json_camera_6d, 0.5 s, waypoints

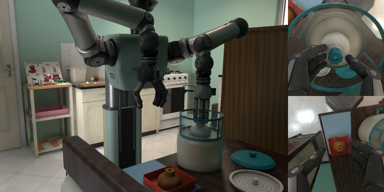R 20 28 942, 0 98 18, 85 -9 52, 60, tips 0 -40 145, 23 40 146, 0 38 147, -23 40 146. L 251 93 1072, 0 98 18, 31 -17 94, 43, tips 0 31 145, 23 -28 147, 0 -29 147, -23 -28 147. Base. Camera 1252, 0 -98 -18
{"right": {"position": [0.020, 0.028, 0.942], "rotation": [-0.525, -0.153, 0.838, 0.851, -0.095, 0.516], "gripper": 0.060, "thumb": [0.000, -0.040, 0.145], "index": [0.023, 0.040, 0.146], "middle": [0.000, 0.038, 0.147], "ring": [-0.023, 0.040, 0.146]}, "left": {"position": [0.251, 0.093, 1.072], "rotation": [-0.951, -0.056, 0.304, 0.309, -0.173, 0.935], "gripper": 0.043, "thumb": [0.000, 0.031, 0.145], "index": [0.023, -0.028, 0.147], "middle": [0.000, -0.029, 0.147], "ring": [-0.023, -0.028, 0.147]}, "base": [0.000, 0.000, 0.000]}

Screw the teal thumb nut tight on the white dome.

{"right": {"position": [0.020, 0.029, 0.942], "rotation": [-0.524, -0.158, 0.837, 0.852, -0.090, 0.516], "gripper": 0.060, "thumb": [0.000, -0.040, 0.145], "index": [0.023, 0.041, 0.146], "middle": [0.000, 0.038, 0.146], "ring": [-0.023, 0.041, 0.146]}, "left": {"position": [0.252, 0.092, 1.072], "rotation": [-0.950, -0.057, 0.308, 0.313, -0.173, 0.934], "gripper": 0.021, "thumb": [0.000, 0.021, 0.145], "index": [0.023, -0.020, 0.147], "middle": [0.000, -0.019, 0.147], "ring": [-0.023, -0.020, 0.147]}, "base": [0.000, 0.000, 0.000]}
